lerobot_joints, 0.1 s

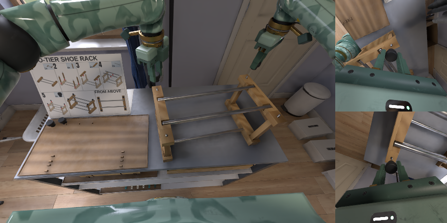R joints 86 43 -64 64 123 -131 -154, 573 -383 278, 1 0 -100, -62 79 0, 30. L joints 101 9 -92 72 132 -109 154, 521 17 278, 0 -1 -100, 83 -56 1, 30. Torso joints 388. Base. Camera 123 -4 595, 59 -3 -81, -5 -100 0
{"right_j1.pos": 85.7, "right_j2.pos": 43.3, "right_j3.pos": -63.9, "right_j4.pos": 63.5, "right_j5.pos": 122.5, "right_j6.pos": -131.1, "right_j7.pos": -153.7, "right_grip.pos": 28, "left_j1.pos": 101.0, "left_j2.pos": 8.9, "left_j3.pos": -92.3, "left_j4.pos": 71.5, "left_j5.pos": 131.7, "left_j6.pos": -109.4, "left_j7.pos": 153.9, "left_grip.pos": 28, "t1.pos": 387.5, "forward.pos": 0.0, "left.pos": 0.0, "turn_left.pos": 0.0}

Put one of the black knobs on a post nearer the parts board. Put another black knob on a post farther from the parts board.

{"right_j1.pos": 84.0, "right_j2.pos": 43.1, "right_j3.pos": -63.3, "right_j4.pos": 63.5, "right_j5.pos": 120.4, "right_j6.pos": -129.2, "right_j7.pos": -155.0, "right_grip.pos": 18, "left_j1.pos": 99.7, "left_j2.pos": 8.5, "left_j3.pos": -92.7, "left_j4.pos": 71.1, "left_j5.pos": 130.1, "left_j6.pos": -108.7, "left_j7.pos": 153.0, "left_grip.pos": 0, "t1.pos": 387.5, "forward.pos": 0.0, "left.pos": -0.2, "turn_left.pos": 0.0}
